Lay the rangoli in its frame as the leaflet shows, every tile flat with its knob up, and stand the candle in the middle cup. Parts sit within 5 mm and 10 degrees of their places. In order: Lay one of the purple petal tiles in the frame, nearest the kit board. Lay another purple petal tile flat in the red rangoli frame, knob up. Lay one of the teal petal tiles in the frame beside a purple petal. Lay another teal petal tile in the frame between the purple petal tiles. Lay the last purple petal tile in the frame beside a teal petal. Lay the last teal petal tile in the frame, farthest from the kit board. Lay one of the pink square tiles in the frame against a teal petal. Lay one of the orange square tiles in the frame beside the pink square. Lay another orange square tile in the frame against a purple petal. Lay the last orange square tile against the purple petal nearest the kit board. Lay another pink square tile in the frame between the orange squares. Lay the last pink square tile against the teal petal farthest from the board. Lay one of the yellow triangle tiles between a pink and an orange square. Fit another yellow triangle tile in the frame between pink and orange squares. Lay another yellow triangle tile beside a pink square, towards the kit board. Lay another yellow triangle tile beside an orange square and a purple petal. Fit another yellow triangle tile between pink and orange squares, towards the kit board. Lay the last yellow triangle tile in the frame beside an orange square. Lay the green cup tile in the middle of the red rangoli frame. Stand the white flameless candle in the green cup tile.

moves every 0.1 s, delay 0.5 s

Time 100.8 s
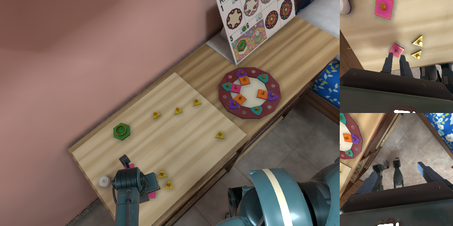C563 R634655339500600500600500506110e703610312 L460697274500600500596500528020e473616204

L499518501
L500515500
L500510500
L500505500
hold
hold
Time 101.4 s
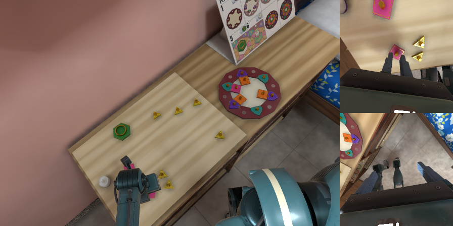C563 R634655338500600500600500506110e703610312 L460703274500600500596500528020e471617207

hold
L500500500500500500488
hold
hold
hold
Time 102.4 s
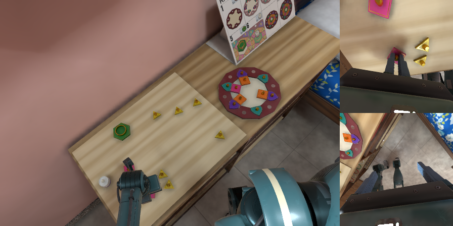C563 R634655339500600500600500506110e703610312 L460706274500600500596500528011e470617208

L522476536500498500497e483503521
L527485542500498500497e477508533
L530492545500498500497e474509544
L533497545500498500497e475510548
L534500544500498500497
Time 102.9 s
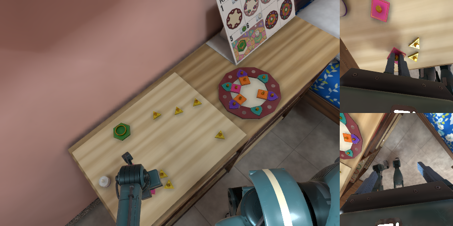C563 R634655338500600500600499506110e703610312 L465694281500600500595500530011e470617208

L535501542500497499497
L536500542500497499497
L538500540500498500497
L539499540500498500497
L539500538500497500497
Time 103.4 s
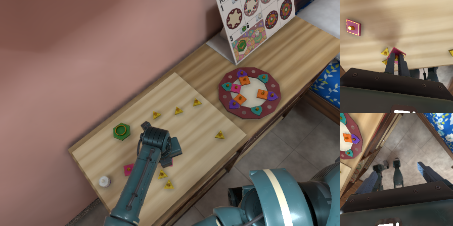C563 R634655338501600500600499506110e703610312 L482691303499600500594501533011e458622232

L541500537500497500497
L542500536501498499497
L543500535501498499497e518505555
L544500532500498500497e522501554
L546499531500498500500
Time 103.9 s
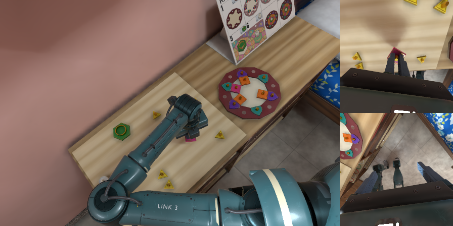C563 R634655339501600500600499506110e703610312 L503691324500600499593501538011e457627266

L546499530500498500500
L546499529501497500497
L548502528501497499497
L548504526500498499500
L545509523500498500497
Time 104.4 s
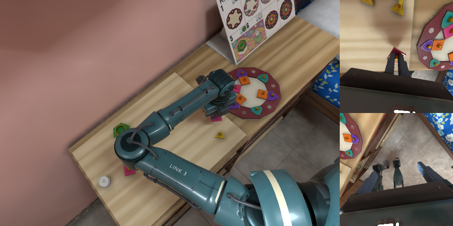C563 R634655339501600500600499506110e703611312 L528691342499600499591501542011e469630296

L541516520500498500497
L530520514501498500500
L517519508501498500497e516507508
L506515503501499499497e507504503
L501508501500500499497
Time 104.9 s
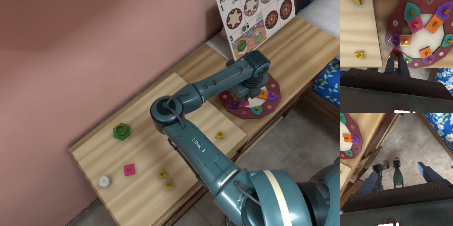C563 R634655339501600500600499506110e703611312 L557693356499600499588501547011e490633317

L500504500500500500497
L500501500500500500497
hold
hold
L500502500
